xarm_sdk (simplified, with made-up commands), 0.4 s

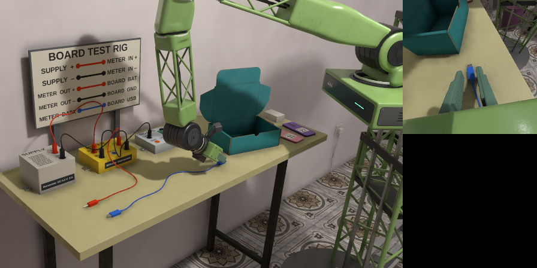R 540 -49 823, -65 -48 -59, -59 81 0, 26. Base. Camera 878 1272 1502, -18 -90 -40, -98 16 8
arm.set_servo_cartesian([540.0, -48.6, 823.0, 179.8, -53.7, -143.5])
arm.set_gripper_position(216)
base.move(0.0, 0.0, 0.0)

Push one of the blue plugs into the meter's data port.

arm.set_servo_cartesian([531.5, -55.4, 808.6, 179.9, -53.7, -143.7])
arm.set_gripper_position(12)
base.move(0.1, 0.1, 0.0)
